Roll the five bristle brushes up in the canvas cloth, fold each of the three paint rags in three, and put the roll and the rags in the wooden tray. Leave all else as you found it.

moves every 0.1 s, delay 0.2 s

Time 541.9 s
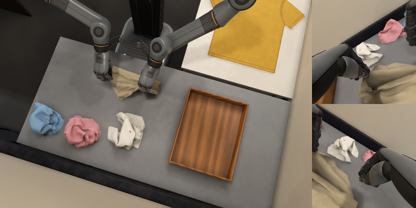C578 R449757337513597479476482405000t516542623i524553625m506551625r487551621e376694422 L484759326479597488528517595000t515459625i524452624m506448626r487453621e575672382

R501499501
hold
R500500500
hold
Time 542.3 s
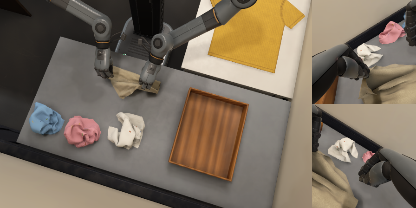C578 R449757339512596475476479405000t516542623i524553625m506551625r487551621e375694423 L485758329477596485527521594000t515459625i524452624m506448626r487453621e577672384

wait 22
Li499513494
hold
hold
hold
hold
hold
hold
hold
hold
hold
hold
hold
hold
hold
hold
hold
hold
hold
hold
hold
hold
hold
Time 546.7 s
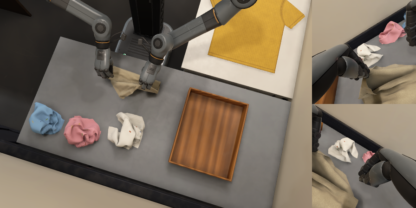C578 R449757339512596475476479405000t516542623i524553625m506551625r487551621e375694423 L485758329477596485527521594000t515459625i524452624m506448626r487453621e577672384

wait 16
Rt501504498
Rt501504498
Rt501504499
hold
Le503508508
Le505518517
L499500502500501500500e505523521
Le503524523
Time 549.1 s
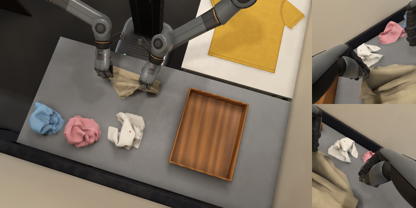C578 R449757339512596475476479405000t516542623i524553625m506551625r487551621e375694423 L485758329477596485527521594000t515459625i524452624m506448626r487453621e577673385

Le501525524
Le499526525
Le497526525
L499499500e495526526
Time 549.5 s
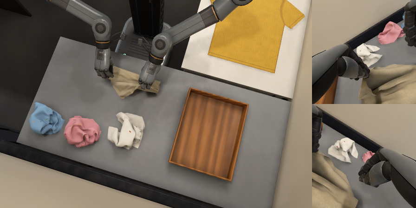C578 R450757339512596475476479405000t516542623i524553625m506551625r487551621e375694423 L485758329477596485528521594000t515459625i524452624m506448626r487453621e579684395

Le492527527
Le489528528
Le486527529
Le483526529
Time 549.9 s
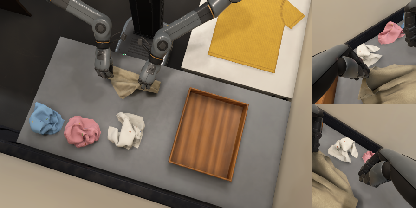C578 R450757339512596475476479405000t516542623i524553625m506551625r487551621e375694423 L485758329477596485528521594000t515459625i524452624m506448626r487453621e577695406

Rt500502499i500499500m500500499r500501500 L499500499e483521524
R500501499501499500500t500492500i501508501m500509501r499510501 L499501497501501499500e489511508
R499503497502497500500t500477501i502521501m500522501r498524501 L498503494502502499500e496501493
R499505494503495500500t500469500i502524500m500524500r498527500 L497504489503502498500
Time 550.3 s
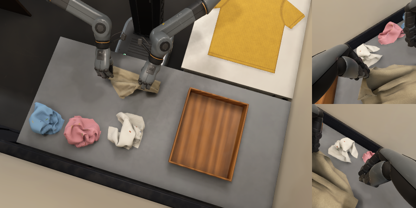C578 R449757339512596476476479405000t516542623i524553625m506552624r487552621e375694423 L485758329477596486528521594000t515459625i524452624m506448626r487453621e570706418

R499506492503494500500i502522499r498518499 L497506486505503498500
R499507492503494499500m500513499r499511499 L496506486506504498500
R499506493503494499500t501496500 L496505486505504498500
R498506493503494500500 L496505486505503498500
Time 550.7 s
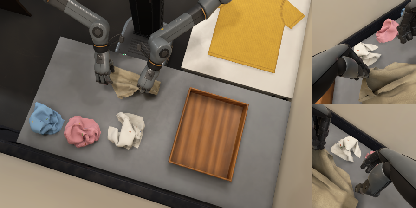C578 R449759337514597481483483403048t516513623i526579625m506576624r485579621e375692421 L484761324479598492532514594000t515459625i524452624m506448626r487453621e568705412

R498506493503494500500 L496506486505503498500
R499506493504494499500 L496506486505504498500
R499506493504494499500 L496506485506504498500
R499506492503494500500 L497507486505504497500
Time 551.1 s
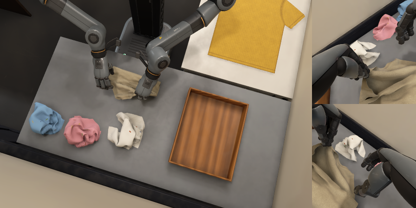C578 R449762334516598487492488401055t517511624i527583625m506583624r484583621e375690419 L482763318482598501538506592000t515459625i524452624m506448626r487453621e566702401

R499505492502494500500 L497508488505505497500
R499505493502494500500 L497510489505505498500
R500506493502494500500 L497510489504505498500
R500506494502493500500 L497511489504505497500
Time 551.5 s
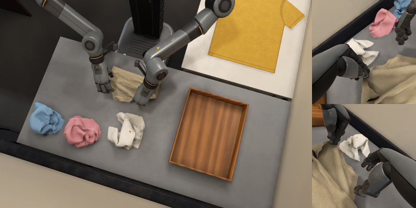C578 R448765331517598493501493400055t517511624i527583625m506583624r484583621e376688416 L481767313486598511544497590000t515459625i524452624m506448626r487453621e562699391

R499506493502493500500 L497511489504505497500
R499506493502494500500 L497511490504505497500
R500506493502494500500 L497511490504505497500
R500505493502494500500 L497511489504505497500
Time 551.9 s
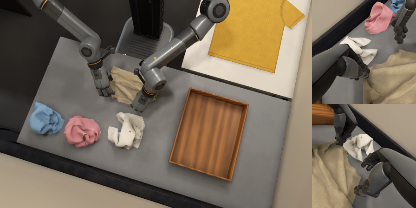C578 R448768328517598498512496401055t517511624i527583625m506583624r484583621e377685412 L479772308491598518551489585000t515459625i524452624m506448626r487453621e557697384

R499505493502494500500 L497511489504505498500
R499505494502495500500 L498511490504504497500
R500503496501496500500 L498510491504503497500m500513494
R500501498 L497509493504503497500
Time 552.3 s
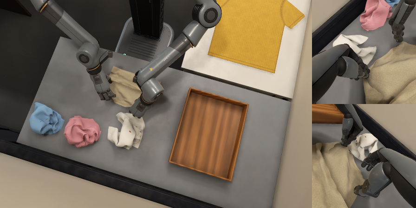C578 R448770325517598503521499402055t517511624i527583625m506583624r484583621e380682408 L478777304497597525557481580000t515459625i524452624m506448626r487453621e548695377

L498509494504502497500
L498509495504501497500i499513494
L498508495503501497500
L498506496502501498500
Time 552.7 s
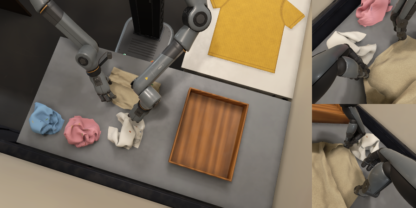C578 R448771324517598504523499403055t517511624i527583625m506583624r484583621e381681406 L478781301501595531559474577000t515459625i524452624m506448627r487453621e539694373

L499503498501501499500
hold
L501500500
hold
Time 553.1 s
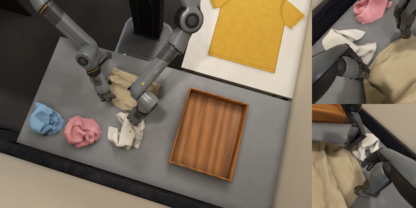C578 R448771324517598504523499403055t517511624i527583625m506583624r484583621e381681406 L477784300505594534559470575000t515459625i524452624m506448627r487453621e531693371

hold
hold
R500503500501504500500 L500500499t505469487i499509496m500512494r500499500
R501505500502508501500e505504499 Lt503482493i500503498m500504496r499493501
R502508500503512501500 L500499499t502503498i501490501m500490499r499487501
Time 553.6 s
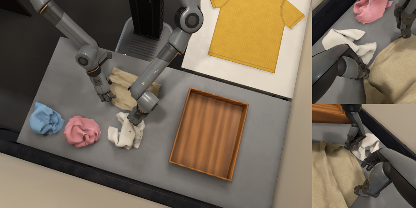C578 R448771324517598504523499403055t517511624i527583625m506583624r484583621e381681406 L477784300505594534559470575000t515459625i524452624m506448627r487453621e531693371

R502509500503515500500 L500499499t501516500i501484500m500487498r499484501
R501511500503516500500 L500499499t501519499m500487498r499490499
R501510500503516500500 L499499500t500514500m500492499r499492499
R501510500503515500500 L500498500499499500500t500505500m500497500
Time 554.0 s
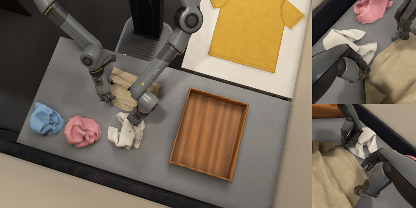C578 R449774324518598505506504400055t517511624i527583625m506583624r484583621e384685407 L477784300505594534559470575003t517461624i524443625m506440625r486441622e531693370

R501509500502512500500 L501496501498497501500
R501508500501507500500 L503493502495495504500
R501507500 L502489504493493506500e533503510
R501506500 L503488506492491506500
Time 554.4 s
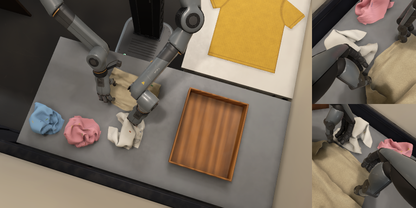C578 R449778324519598505484508402055t517511624i527583625m506583624r484583621e389691408 L477783300504594533558471576025t517474624i525433625m506432625r486433621e533693371

R500506501 L503488506492491507500
R499505501 L502490506491491507500
R499505500 L502492507490490506500
R500504500e503498497 L502496511490490505500
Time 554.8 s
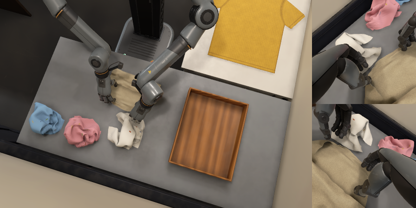C578 R449781324519598505482508402055t517511624i527583625m506583624r484583621e391692408 L478778301492597521550486586024t517474624i525433625m506432625r486433621e547695377

Re502498497 L502499514489489504500
R501501500 L501501514487489504500
R500502501 L501501514487489504500
R500501500 L501501515487489504500
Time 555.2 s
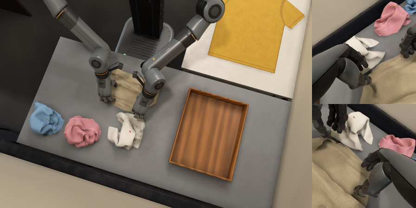C578 R449783324519598505482508402055t517511624i527583625m506583624r484583621e392692408 L479775304482598504536503593024t517474624i525433625m506432625r486433621e554703389

R499502500 L501502514487489504500
R500502500 L502502514487489504500
R500502500 L502503514488489503500e471521548
L502505513489490503500e469515543
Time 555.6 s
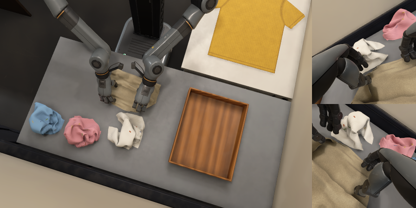C578 R449784324519598505482508402055t517511624i527583625m506583624r484583621e393693408 L479775310478596481519523595024t517474624i525433625m506432625r486433621e550715409

R499501500 L502506511491491502500e472510534
L501510508495495501500e482505518
L499512504498498501500e492502505
L500512501e498500498
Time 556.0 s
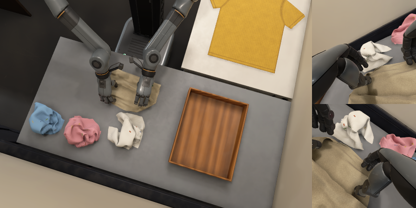C578 R449784324519598505482508402055t517511624i527583625m506583624r484583621e393693408 L480776314478590463504539592024t517474624i525433625m506432625r486433621e539721427

L500511500e500500495
Rm500500501 L502509498
L503506495
L505503492
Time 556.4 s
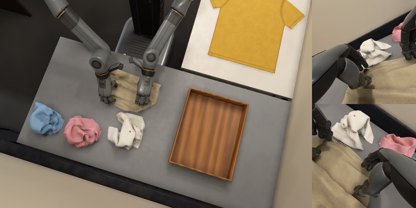C578 R449784324519598505482508402055t517511624i527583625m506583624r484583621e393693408 L480781315478589460502541591024t517474624i525433625m506432625r486433621e537722427

L507501490
L507500489
L507500489
L507500490
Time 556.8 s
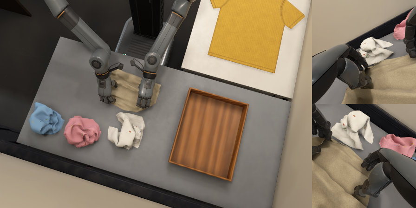C578 R449784324519598505482508402055t517511624i527583625m506583625r484583621e393693408 L482783312478589461502541591024t517474624i525433625m506432625r486433621e537721425

L506500490
L507501490
L507500489
Rm500500499 L507500489
